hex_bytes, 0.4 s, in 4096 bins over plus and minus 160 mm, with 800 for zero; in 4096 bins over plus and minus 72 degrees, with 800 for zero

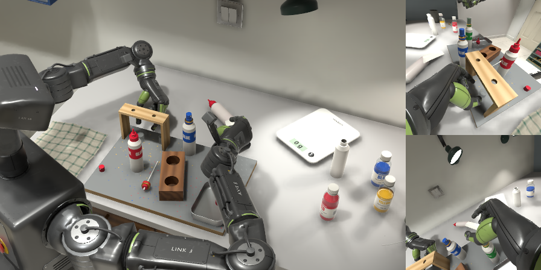R 58 966 1109, -35 45 82, 89 -11 44, 23, tips 15 20 124, 15 74 126, 6 44 74, -10 40 66, -22 39 59. L -169 1122 1290, -32 77 -55, -87 -1 49, 23, tips 15 -21 124, 15 -73 126, 6 -43 74, -10 -40 66, -21 -38 59. Base. Camera 1187, 0 67 74, 100 0 0

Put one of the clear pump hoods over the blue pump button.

800800800800800800C068008008008008008008008008008008008008008008008108198647F480A82FC28800800800800800800800800800800800800800800800800800800
